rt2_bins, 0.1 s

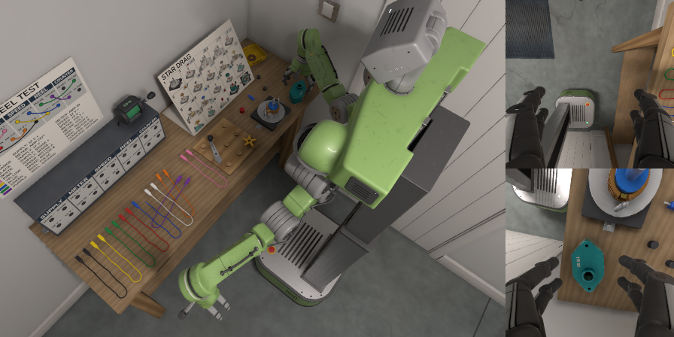R 437 -363 86, 0 1 -100, 97 23 0, 88, tips 18 -53 146, 18 51 146, -18 52 147, -18 -53 147. L 151 566 152, 1 -1 -100, 100 0 1, 126, tips 18 74 147, 18 -74 147, -18 -74 147, -18 74 147. Base. Camera -26 639 1309, 26 -39 -88, -79 -62 4

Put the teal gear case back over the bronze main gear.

0 128 127 123 129 128 129 79 128 130 128 128 130 128 128 130 128 128 126 128 128 128 128 128 128 128 0 128 128 128 128 128 128 128 128 128 128 128 128 128 128 128
